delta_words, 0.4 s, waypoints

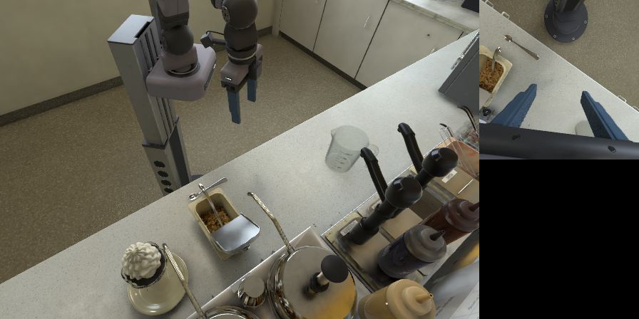R 26 505 572, 7 99 7, 47 -10 88, 84. Camera 806, 2 79 61, 100 -3 0

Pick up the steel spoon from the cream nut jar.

R left 86 down 75 near 84 tipnear 8 cw 16 tipright 7 close 16
